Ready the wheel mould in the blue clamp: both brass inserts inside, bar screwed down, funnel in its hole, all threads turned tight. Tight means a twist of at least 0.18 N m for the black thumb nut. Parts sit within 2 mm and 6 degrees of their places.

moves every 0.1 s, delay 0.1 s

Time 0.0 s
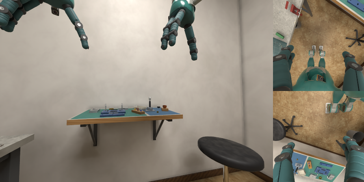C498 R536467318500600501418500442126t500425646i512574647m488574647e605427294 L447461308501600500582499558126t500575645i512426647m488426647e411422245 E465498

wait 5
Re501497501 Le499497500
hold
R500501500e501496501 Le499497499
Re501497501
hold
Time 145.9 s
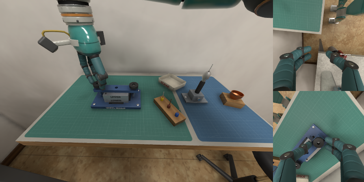C541 R470540311500600500424500565035t500474645i512525647m488525647e541488285 L416527278500600500502500400038t500528645i512473647m488473647e366439230 E500540

R500500500501442501500
R500500500500441501500e501489503
R500500500500442501500
R500500501500442502500
R500500500500441501500
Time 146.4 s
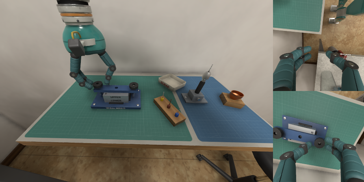C541 R471541311500600500412500452035t500474645i512525647m488525647e542483287 L416527278500600500502500400038t500528645i512473647m488473647e366439230 E500540

R499500500501442501500
R499500500501442501500
R500500500500442501500e500492502
R500500500500442501500
R500500500500442501500
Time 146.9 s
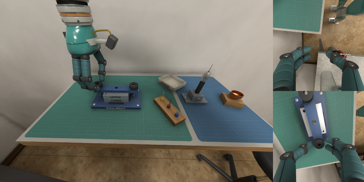C541 R470541311500600500492500400035t500474645i512525647m488525647e542480287 L416527278500600500502500400038t500528645i512473647m488473647e366439230 E500540

R500500500500443501500
R500501500501449502500
R500501500500459502500e501495501
R500500500500477500500
R499499500500492500500
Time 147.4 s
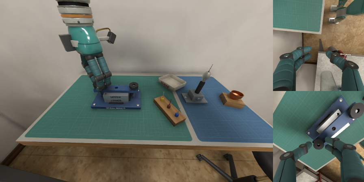C541 R470541311500600500580500440035t500474645i512525647m488525647e542477288 L416527278500600500502500400038t500528645i512473647m488473647e366439230 E500540

hold
R500500500500500500500
Rt500504500i500495500m500495500
R500500500500501500500t500505500i500494500m500494500
R500500500500503500500t500505500i500494500
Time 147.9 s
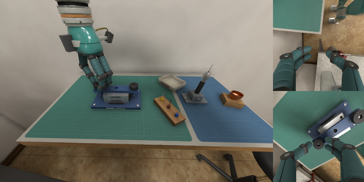C541 R470541311500600500582500443031t500475645i512524647m488523647e541477288 L416527278500600500502500400038t500528645i512473647m488473647e366439230 E500540

R500500500500505500500t500505500i500494500m500494500
R500500500500509500500t500505500i500494500m500494500
R500500500500521500500t500499500i500494500m500499500
R501500500500534499500t500502499i500498499m500497499
R501500501500545499500t500507497i500495497m500493497
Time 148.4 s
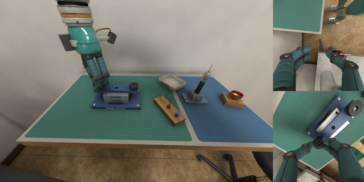C541 R470541311500600500565500424023t500478646i512517648m488519648e542478288 L416527278500600500502500400038t500528645i512473647m488473647e366439230 E500540

R500500500500552499500t500513496i500493497m500490497
R500500500499555499500i500492497m500489496
R500500501499555499500
R500500501499555499500e499503500
R500500501500556498500t500512496i500490497m500488496
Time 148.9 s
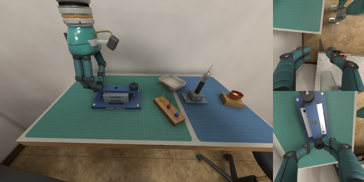C541 R470541311500600500463500407020t500481645i512517647m488519647e542481287 L416527278500600500502500400038t500528645i512473647m488473647e366439230 E500540

R500500501500556498500t500513495i500489496m500487495
R500500501500556499500t500514495i500488496m500486495
R500500502500555499500
R500500502500555499500t500514494
R500500502500556499500
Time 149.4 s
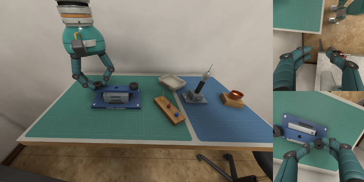C540 R470541311500600500401500486019t500481645i512516647m488518647e541485286 L416527278500600500502500400038t500528645i512473647m488473647e366439230 E500540

R500500503500556499500
R501500503500555498500e498504498
R501500503500555498500
R502500503500556499500
R502500503500555499500
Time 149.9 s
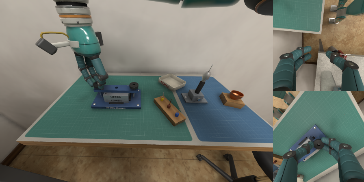C540 R470541311500600500438500579019t500480645i512516647m488518647e541489285 L416527278500600500502500400038t500528645i512473647m488473647e366439230 E500540

R503500503500556498500
R503501503499556498500
R503501502499556498500
R503500502500556498500
R503501502500556498500e499508496
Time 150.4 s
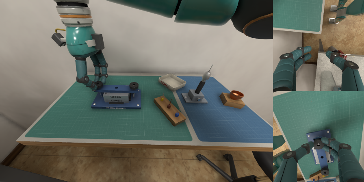C541 R470541311500600500528500596019t500480645i512515646m488517646e539493282 L416527278500600500502500400038t500528645i512473647m488473647e366439230 E500540

R503501501500555498500
R503501501499556498500t500516494i500491497m500489497
R503501501499555499500
R503501501500549499500
R502501500500540498500
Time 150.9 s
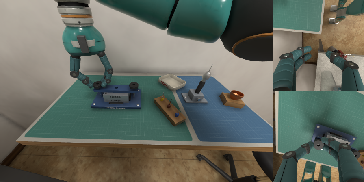C541 R470541311499600500598501518019t500479645i512514646m488517647e536499279 L416527278500600500502500400038t500528645i512473647m488473647e366439230 E500540

R502501500500524499500
hold
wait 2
R500500500500500500500
hold
hold
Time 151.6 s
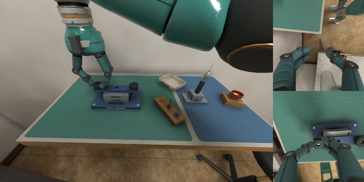C541 R470541311499600500600501496019t500479645i512515646m488517647e535501277 L416527278500600500502500400038t500528645i512473647m488473647e366439230 E500540

hold
R501500500500498500500t500510496i500495498m500493497
R502501500500496500500t500502500i500499500m500499500
R502501500500493500500t500499500i500501500m500501500
R501500500500486500500t500498500i500503500m500503500
R501500500500468500500t500497499i500504500m500504500
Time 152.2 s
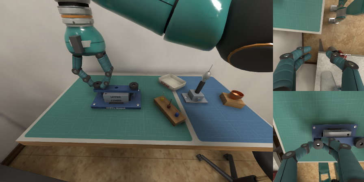C541 R470541311500600500600500505023t500477646i512515646m488518647e535500278 L416527278500600500502500400038t500528645i512473647m488473647e366439230 E500540

R500500500500451501500t500495499i500509500m500509500
R500499500500444501500t500495500i500508500m500507500
R500499500501443501500t500496500m500504500e507487508
R500500499500442501500t500501500
R500500500500442501500
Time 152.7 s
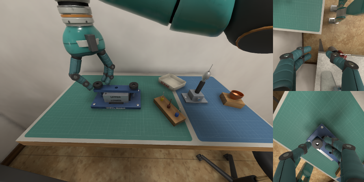C541 R470541311500600501554499584037t500471645i512524646m488525647e538494282 L416527278500600500502500400038t500528645i512473647m488473647e366439230 E500540

R500500500500441502500
R500499500500442502500
R500499500500443501500
R500500500500442501500e503488506
R500500500500441502500
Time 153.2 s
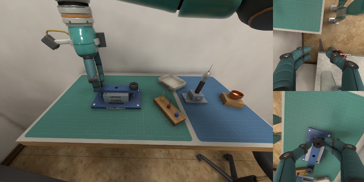C541 R470541311500600500449500586035t500473645i512525646m488525647e540489284 L416527278500600500502500400038t500528645i512473647m488473647e366439230 E500540

R500500500500443502500
R500499500501442501500
R500499500501442501500
R500500500500442501500
R500501500500442501500e501490503
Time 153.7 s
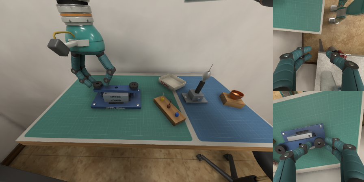C541 R470540311500600500400500494035t500473645i512525646m488525647e541485286 L416526278500600500502500400038t500528645i512473647m488473647e366439230 E500540

R500500501501442501500
R500499501501442501500
R499500500500442501500
R499500500500442501500
R500500500500441501500
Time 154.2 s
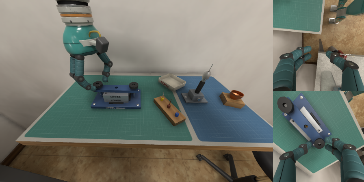C541 R470541312500600500459500409035t500473645i512525646m488525647e541481287 L416527278500600500502500400038t500528645i512473647m488473647e366439230 E500540

R500501500500441501500e501492502
R500501500500442502500
R500500500500443502500
R499500499501450501500
R499500500501460501500
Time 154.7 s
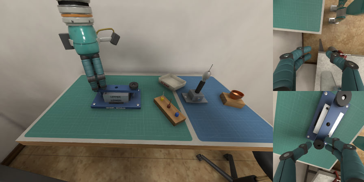C541 R470541311500600500562500421035t500473645i512525646m488525647e542478288 L416526278500600500502500400038t500528645i512473647m488473647e366439230 E500540

R500500500500476500500
hold
R500500500500499500500
hold
Rt500504500i500496500m500495499
R500500500500501500500t500505500i500495500m500494499
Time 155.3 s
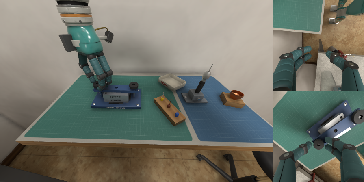C541 R470541311500600500582500443035t500473645i512525646m488525647e542478288 L416526278500600500502500400038t500528645i512473647m488473647e366439230 E500540

R500500500500503500500m500494500
R500500500500505500500t500505500i500495500m500495500
R500500500500509500500t500504500i500495500m500501500
R500500500500521500500t500502500i500495500m500501500
R500500500500534499500t500499500i500495500e500500500
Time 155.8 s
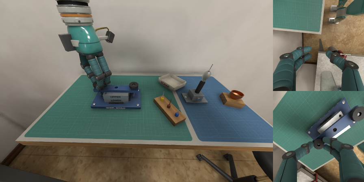C541 R470541311500600500574500433023t500479646i512518647m488521647e542478288 L416526278500600500502500400038t500528645i512473647m488473647e366439230 E500540

R500500500499545499500t500503499i500498499m500497499
R500500500499552499500t500509497i500495498m500493498
R499500499500555499500t500513495i500493497m500490497
R499500499500555499500t500513495i500491497m500489497
R499500500500555499500t500513495i500490496m500488496
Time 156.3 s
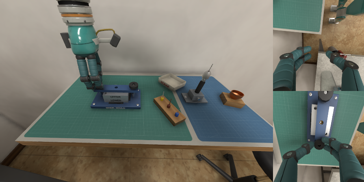C541 R471541311500600500493500400020t500481645i512516646m488520646e542480288 L416526278500600500502500400038t500528645i512473647m488473647e366439230 E500540

R498500500500556499500t500514495m500488496
R498500501500556499500i500489496e499503498
R498500501500555500500
R498500502500555499500
R499500503500555499500
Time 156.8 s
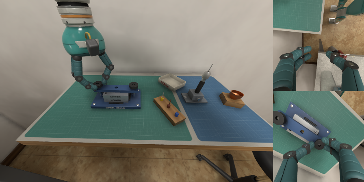C540 R471541311500600500410500456020t500481645i512516646m488520646e541484287 L416526278500600500502500400038t500528645i512473647m488473647e366439230 E500540

R499500503500555499500
R500500504500556499500
R500500504500556499500
R501500504500557499500
R502500504500557498500e499505498
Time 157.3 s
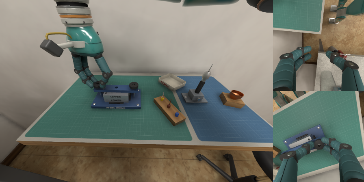C540 R470541310500600499417500555020t500481645i512516646m488519646e541489285 L416526278500600500502500400038t500528645i512473647m488473647e366439230 E500540

R502500504500555498500
R503500504500556498500
R503501504500556498500
R504501504500556498500
R504501503500556498500
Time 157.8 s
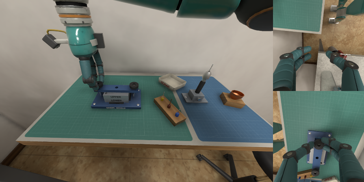C541 R469541311500600500507500600020t500480645i512515646m488519646e539493283 L416526278500600500502500400038t500528645i512473647m488473647e366439230 E500540

R504501502500555498500
R504501502500555498500
R504501501499556498500e498509495
R504501501499555498500i500492497m500491497e498508495
R504501500500549498500e497509494
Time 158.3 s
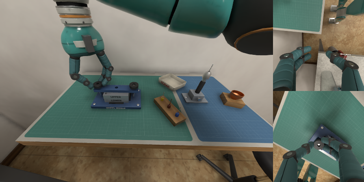C541 R469541311499600500589501545020t500480645i512515646m488518646e536498279 L416527278500600500502500400038t500528645i512473647m488473647e366439230 E500540

R504501500500541499500
R503501500499523499500
R503501499499508499500
hold
hold
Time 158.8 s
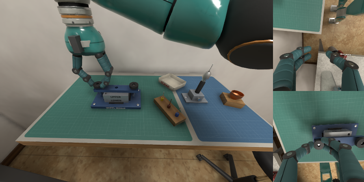C541 R470541311499600500600501497020t500480645i512514646m488518646e535500278 L416527278500600500502500400038t500528645i512473647m488473647e366439230 E500540

R500500500500500500500
hold
hold
hold
R500500500500500500500
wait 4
R502500499500498500500t500507498i500496499m500495499
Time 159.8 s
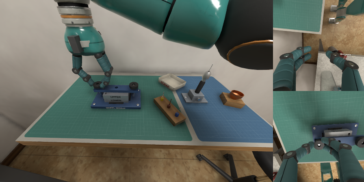C541 R469541312499600500600501496020t500481645i512515646m488519646e535500278 L416526278500600500502500400038t500528645i512473647m488473647e366439230 E500540

R503501499500496499500t500499500i500501500m500500501
R503501499500492499500t500498500i500502500m500502500
R502500499500486500500t500498500i500503500m500504500
R501500499500470500500t500498500i500504500m500505500
R501500500500454501500t500497499i500508500
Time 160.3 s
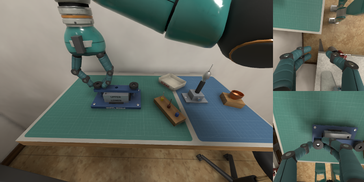C541 R470541311500600500597500524027t500476646i512517646m488522646e536499279 L416527278500600500502500400038t500528645i512473647m488473647e366439230 E500540

R500499500500446501500t500497499
R500499500501445501500t500497499e507488508
R500500500500445501500i500503501m500501500
R500500500500445501500t500500501
R500500500500446502500t500501500
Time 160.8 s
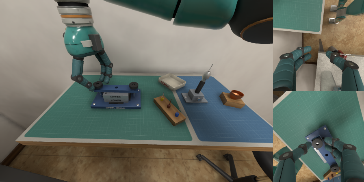C541 R470541311501600500530500595035t500472645i512525647m488524646e539493282 L416526278500600500502500400038t500528645i512473647m488473647e366439230 E500540

R500500500500446502500
R500500500500451501500t500501500
R500500500500460501500e503491504
R500500500500477501500
R500500500500492500500
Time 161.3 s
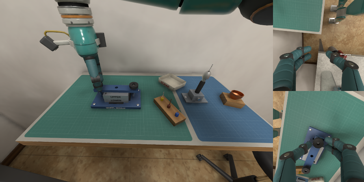C541 R470541311500600500454500589034t500474645i512525647m488525646e540489284 L416526278500600500502500400038t500528645i512473647m488473647e366439230 E500540

hold
hold
R500500500500502500500t500504500i500495500m500496500
R500500500500503500500t500505500m500495500
R500500500500505500500t500505500i500495500
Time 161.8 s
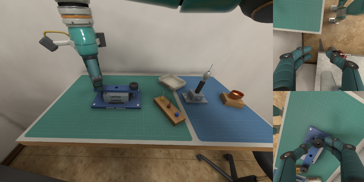C541 R470541311500600500455500589029t500476645i512522647m488522646e540489284 L416526278500600500502500400038t500528645i512473647m488473647e366439230 E500540

R500500500500509500500t500501500i500494500m500495500
R500500500500521500500t500499500i500495500m500495500
R500500500500534499500i500494500
R500500500500542499500i500500499m500495500
R501501500500545499500m500495500
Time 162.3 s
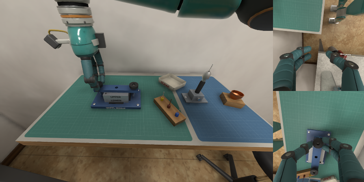C541 R470541311500600500501500600024t500476646i512517647m488516647e540492283 L416527278500600500502500400038t500528645i512473647m488473647e366439230 E500540

R501501500499546499500m500495500
R500500500499546499500m500498500
R499500500500546499500t500506498i500496499m500497498e497506497
R499501500500546499500t500512496i500493498m500494497
R500500501500546499500t500516495i500489497m500490496
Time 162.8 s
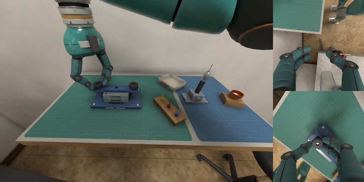C541 R470541311500600500577500563022t500477645i512516646m488514646e538496281 L416526278500600500502500400038t500528645i512473647m488473647e366439230 E500540

R500500502500545499500t500516495i500490497m500488496
R500500502500543499500
R500500502500538499500
R500500503500524499500
Rt500514495m500488495
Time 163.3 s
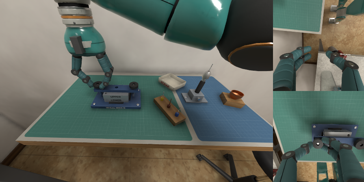C540 R470541311500600499600500499020t500478645i512516646m488514647e535501278 L416526278500600500502500400038t500528645i512473647m488473647e366439230 E500540

hold
R501500503501500500500
hold
hold
R500500500500500500500
hold
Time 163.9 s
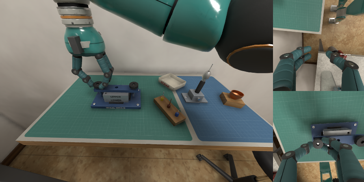C541 R470541311500600500600500497020t500478645i512516646m488514647e535501278 L416526278500600500502500400038t500528645i512473647m488473647e366439230 E500540

R500500501
hold
R500500500
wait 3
Rt500513495m500489495
R500500502500499500500t500506498i500495498m500495498
R501499503500497500500t500499500i500501500m500501500
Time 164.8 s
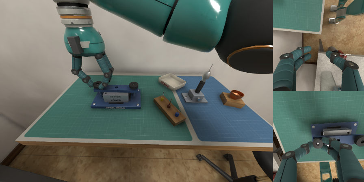C541 R470541310500600500600500498020t500478645i512516646m488514646e535501278 L416526278500600500502500400038t500528645i512473647m488473647e366439230 E500540

R501499503501493500500t500498500i500502500m500502500
R501499503501486501500t500498500i500503500m500503500
R500499501500468501500t500497500i500504500m500504500
R500499500500451501500t500496500i500506500m500510500
R500500500500443501500t500496500i500506501m500510500
